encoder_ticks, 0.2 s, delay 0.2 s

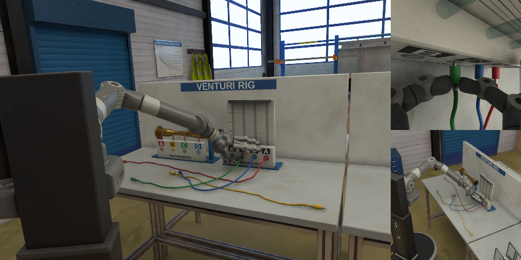R joints -2 76 -66 96 89 22 4, 520 -582 54, 11 -73 -68, -40 -66 64, 7, tips 0 -17 158, 30 99 175, 0 13 159, -30 108 170. Torso joints 787. Base. Camera -824 -317 479, 98 -4 -20, -5 -100 -6
2024,2916,1298,3142,3056,2296,2092,7,0,-17,158,30,99,175,0,13,159,-30,108,170,787,0,0,2048

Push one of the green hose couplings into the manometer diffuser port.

2031,2926,1293,3116,3020,2303,2134,0,0,-1,147,30,98,175,0,-13,143,-30,109,170,787,0,0,2048
